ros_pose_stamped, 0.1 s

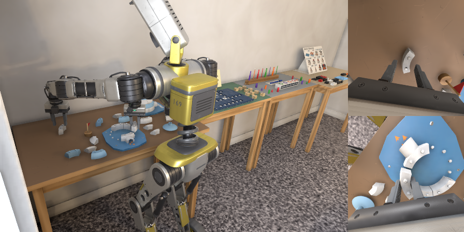R 304 26 60, 0 0 -100, 62 78 0, 25. L 589 317 53, 0 0 -100, -61 -79 0, 46. Base. Camera -666 698 701, 64 -63 -44, -69 -73 5
right_pose: {position: {x: 0.3037, y: 0.0257, z: 0.0596}, orientation: {x: -0.329, y: -0.945, z: 0.001, w: 0.001}}
right_gripper: {position: 0.0255}
left_pose: {position: {x: 0.5892, y: 0.3172, z: 0.0527}, orientation: {x: 0.947, y: -0.322, z: -0.001, w: 0.000}}
left_gripper: {position: 0.0465}
base: {forward: 0.0000, left: 0.0000, turn_left: 0.000}

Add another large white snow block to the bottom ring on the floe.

right_pose: {position: {x: 0.3047, y: 0.0263, z: 0.0499}, orientation: {x: -0.324, y: -0.946, z: 0.004, w: 0.002}}
right_gripper: {position: 0.0195}
left_pose: {position: {x: 0.5900, y: 0.3174, z: 0.0349}, orientation: {x: 0.948, y: -0.318, z: -0.001, w: 0.001}}
